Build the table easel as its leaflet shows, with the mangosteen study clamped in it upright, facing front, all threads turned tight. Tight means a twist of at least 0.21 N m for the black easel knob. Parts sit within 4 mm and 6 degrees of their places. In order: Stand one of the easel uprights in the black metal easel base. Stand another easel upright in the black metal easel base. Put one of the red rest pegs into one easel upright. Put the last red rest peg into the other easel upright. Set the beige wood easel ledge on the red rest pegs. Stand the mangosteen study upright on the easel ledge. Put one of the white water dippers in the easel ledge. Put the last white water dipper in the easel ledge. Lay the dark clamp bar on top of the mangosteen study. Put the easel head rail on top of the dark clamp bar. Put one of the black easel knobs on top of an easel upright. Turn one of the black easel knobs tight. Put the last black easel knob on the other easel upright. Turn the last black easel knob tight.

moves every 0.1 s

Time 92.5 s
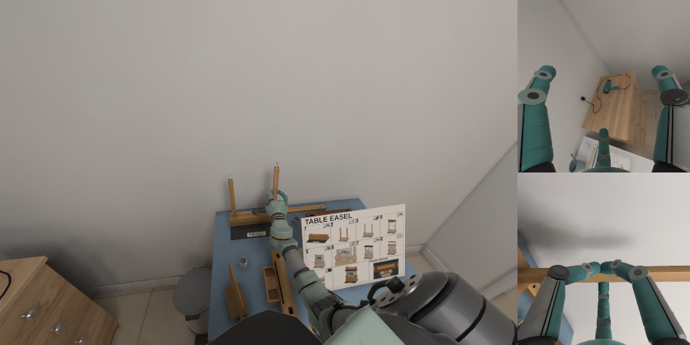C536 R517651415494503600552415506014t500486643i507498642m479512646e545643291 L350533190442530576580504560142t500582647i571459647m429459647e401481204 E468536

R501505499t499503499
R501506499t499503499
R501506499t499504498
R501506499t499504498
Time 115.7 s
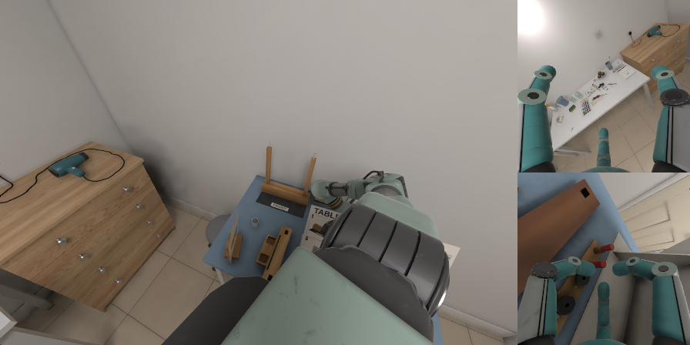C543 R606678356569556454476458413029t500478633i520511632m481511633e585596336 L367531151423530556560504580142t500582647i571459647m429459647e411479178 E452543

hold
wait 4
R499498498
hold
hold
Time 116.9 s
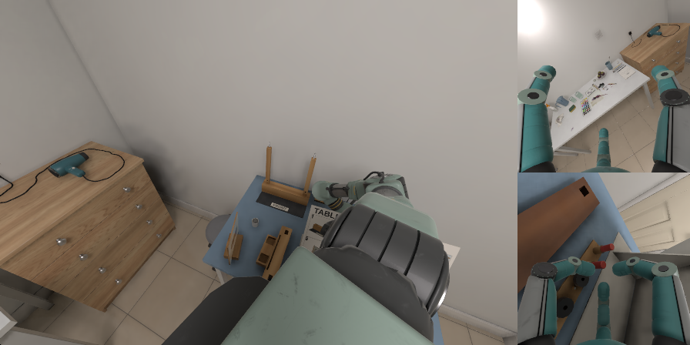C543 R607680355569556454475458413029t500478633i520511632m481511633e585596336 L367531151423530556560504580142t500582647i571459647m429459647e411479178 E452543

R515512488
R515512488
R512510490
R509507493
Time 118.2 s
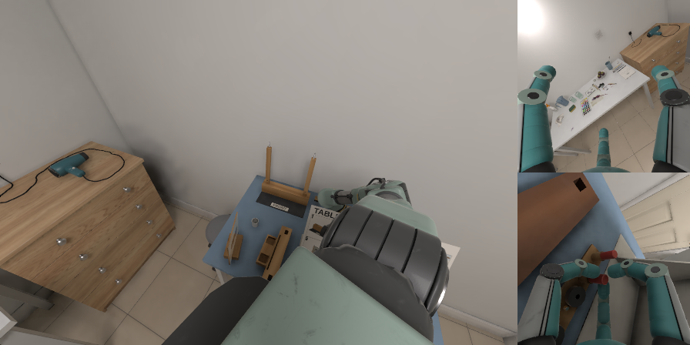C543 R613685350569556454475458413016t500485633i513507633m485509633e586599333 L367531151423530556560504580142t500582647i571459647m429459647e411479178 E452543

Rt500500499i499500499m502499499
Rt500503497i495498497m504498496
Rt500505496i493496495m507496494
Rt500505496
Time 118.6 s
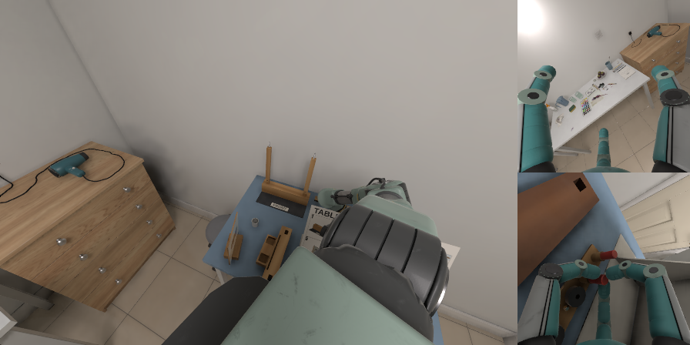C543 R613685350569556454475458413011t500486632i510506630m487508631e586599333 L367531151423530556560504580142t500582647i571459647m429459647e411479178 E452543

Rt500504498i496497498m505496497
Rt500503499i499499500m503496499
hold
hold
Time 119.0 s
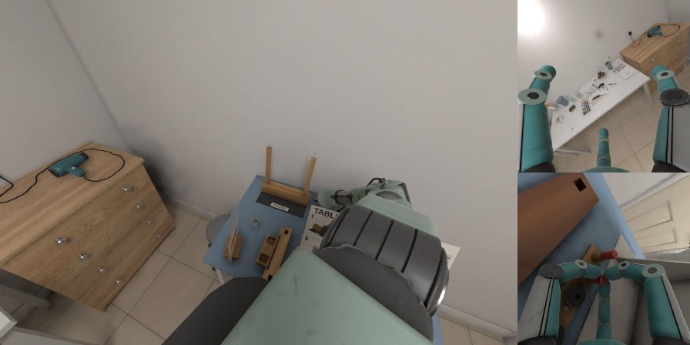C543 R613685350569556454475458413011t500486632i509505631m487508632e586599333 L367531151423530556560504580142t500582647i571459647m429459647e411479178 E452543

Rm503495497
hold
R500497499
R500495499
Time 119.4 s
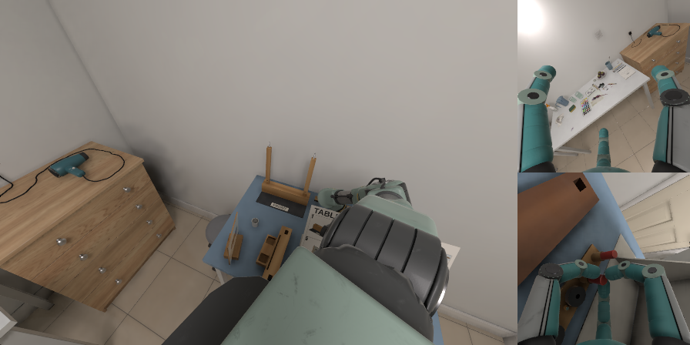C543 R613685350569556454475458413011t500486632i509505631m487508632e586599333 L367531151423530556560504580142t500582647i571459647m429459647e411479178 E452543

R500490499
R500483499
R501479499
R500478499
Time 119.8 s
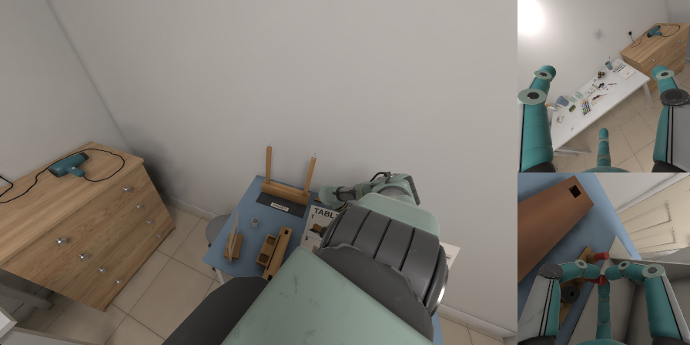C543 R613680350569556454476458413011t500486632i509505631m487508632e588595334 L367531151423530556560504580142t500582647i571459647m429459647e411479178 E452543

R501483499
R500489499i499498499m502495498
hold
hold
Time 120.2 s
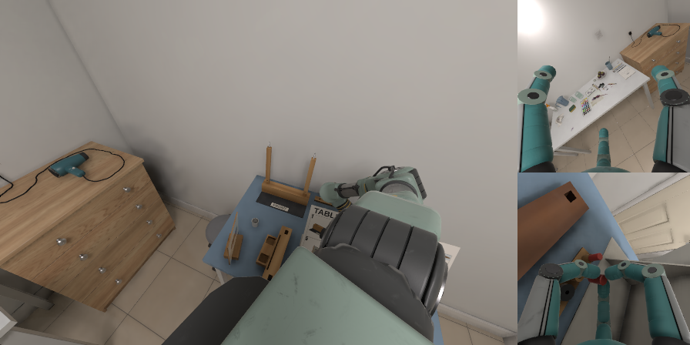C543 R613676350569556454476458413011t500486632i510505631m487507632e590590335 L367531151423530556560504580142t500582647i571459647m429459647e411479178 E452543

hold
R498496502502500498500
R494492505504499496500
R485486510507499492500
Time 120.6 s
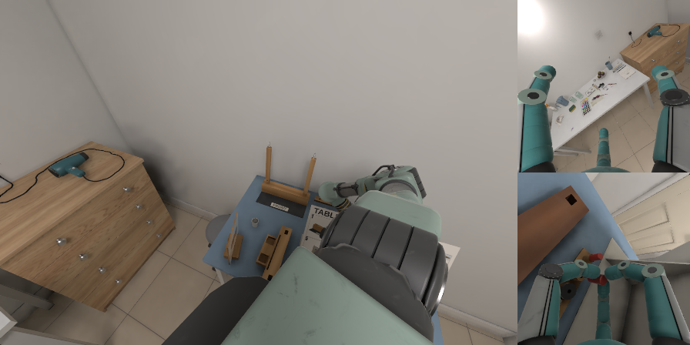C543 R611675352570555456475461411011t500486632i510505631m487507632e590590336 L367531151423530556560504580142t500582647i571459647m429459647e411479178 E452543

R477482513508499489500
R469482515508502486500t500504497
R465485514508504485500
R464491512509506486500
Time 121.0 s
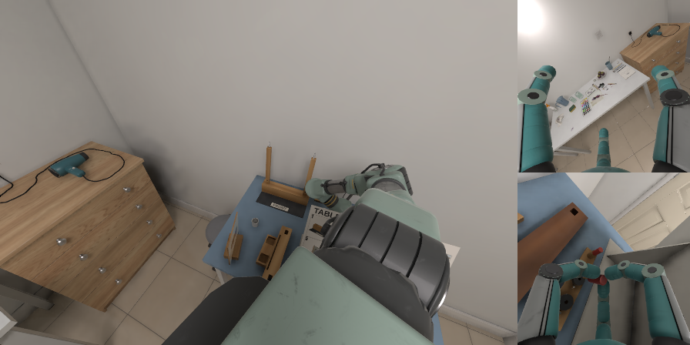C543 R601670357577548459467474409011t500486632i510505631m487507632e585591339 L367531151423530556560504580142t500582647i571459647m429459647e411479178 E452543

R466495509512508487500
R471498507515508489500
R474499506518508490500
R476500506519508491500
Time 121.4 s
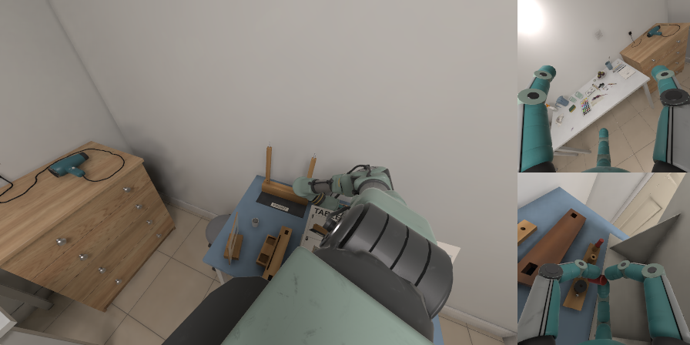C543 R591669359580545460457496410011t500486632i510505631m487507632e578595342 L367531151423530556560504580142t500582647i571459647m429459647e411479178 E452543

R476501507520508492500
R475501508520508493500
R475502509520508494500
R474501510521508494500
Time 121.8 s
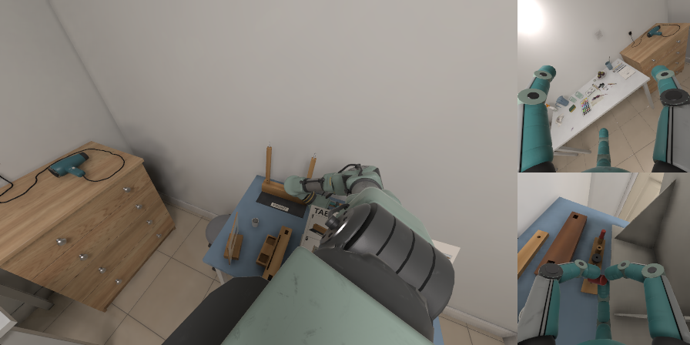C543 R582670362580548463449520416011t500486632i510505631m487507632e573596344 L367531151423530556560504580142t500582647i571459647m429459647e411479178 E452543

R474501511521509495500
R473501512521509495500
R473502512520509496500
R474501513521509496500
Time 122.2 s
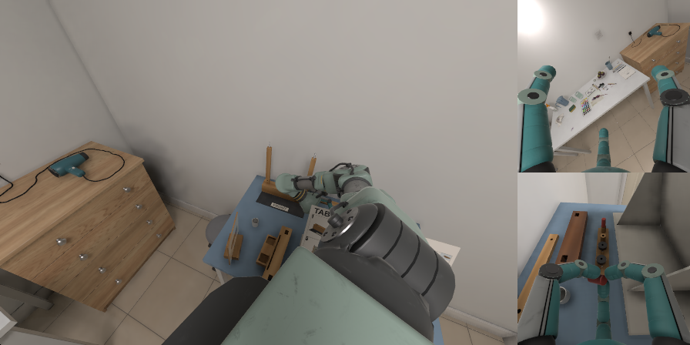C543 R573671367579552467443543430011t500486632i510505631m487507632e567598347 L367531151423530556560504580142t500582647i571459647m429459647e411479178 E452543

R474501513521509497500
R473501514521508497500
R474501515521508497500e483507503
R474501516521508498500
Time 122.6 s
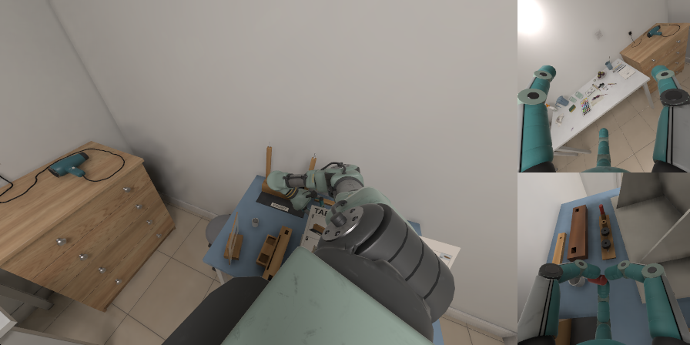C543 R564672372578557473439560449011t500486632i510505631m487507632e562599348 L367531151423530556560504580142t500582647i571459647m429459647e411479178 E452543

R474501516522507498500
R474501517523506499500
R475501517523505499500
R477501518523504500500
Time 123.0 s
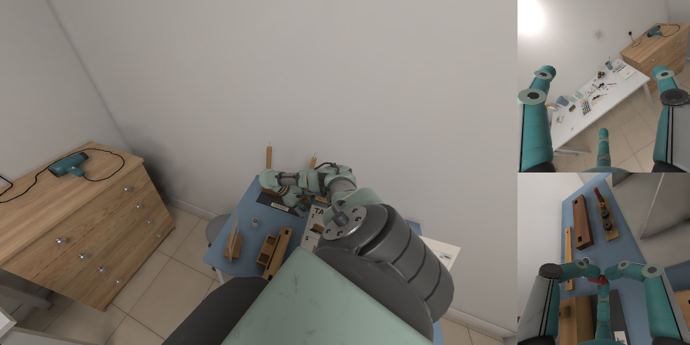C543 R555673378577561483436572471011t500486632i510505631m487507632e556600349 L367531151423530556560504580142t500582647i571459647m429459647e411479178 E452543

R479501518523502500500
R482501517522499502500
R486500516522496503500
R490501515520493504500
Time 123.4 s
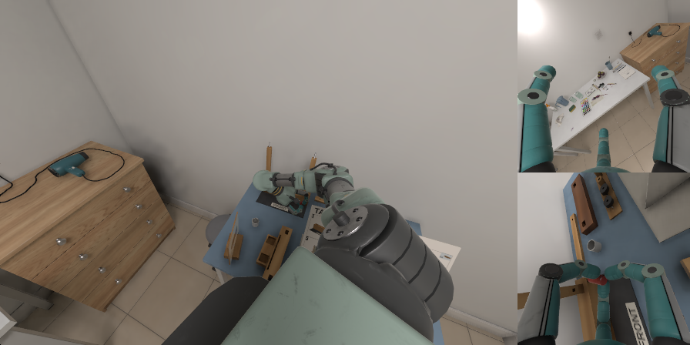C543 R549673385576565501435575490011t500486632i510505631m487507632e555601349 L367531151423530556560504580142t500582647i571459647m429459647e412479178 E452543

R495501514519490504500
R500501512516487505500
R504501510513484506500
R507502509510482506500
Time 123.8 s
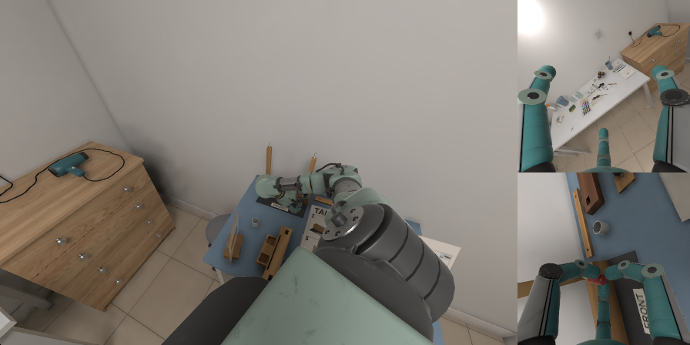C543 R548674390570568524432573493011t500486632i510505631m487507632e560599348 L367531151423530556560504580142t500582647i571459647m429459647e412479178 E452543

R510503508508482506500
R511506508506485505500
R512508508504489504500
R510509506
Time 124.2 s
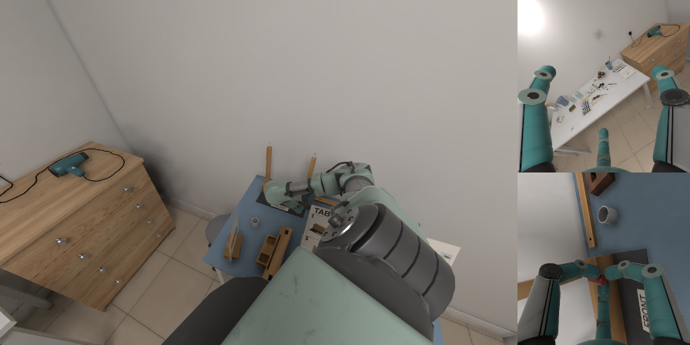C543 R551677394561569540430570486011t500486632i510505631m487507632e568596347 L367531151423530556560504580142t500582647i571459647m429459647e411479178 E452543

R509507504
R505504502
hold
hold
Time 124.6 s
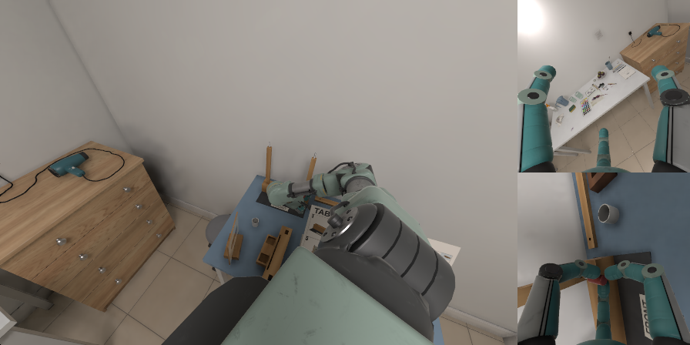C543 R553679395560569540429569486011t500486632i510505631m487507632e569596346 L367531151423530556560504580142t500582647i571459647m429459647e411479178 E452543

hold
R501499499501500500500
R502498499503498499500
R503498500505497498500
R503498501505497498500
